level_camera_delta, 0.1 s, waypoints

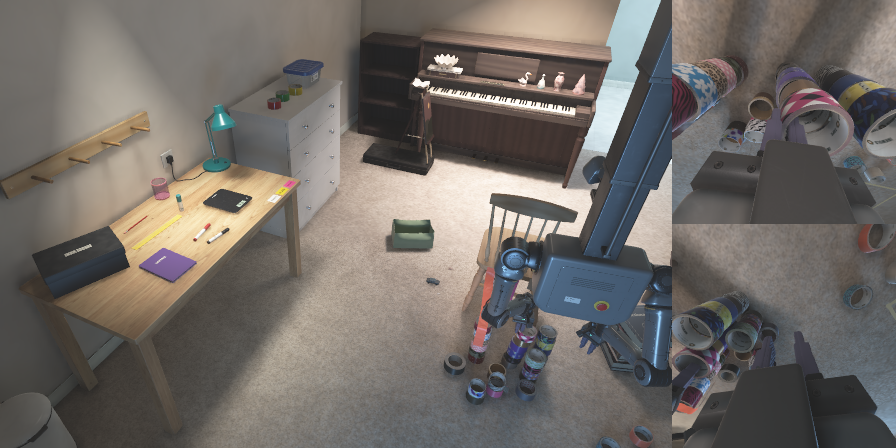R 1155 1702 1357, 0 100 0, 47 0 -88, 29. L 932 1807 1555, 0 100 0, 96 0 -30, 11. Base. Camera 2077, 0 59 81, 100 0 0

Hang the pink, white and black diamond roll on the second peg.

R500500501 L499489500500500500489 B500500500
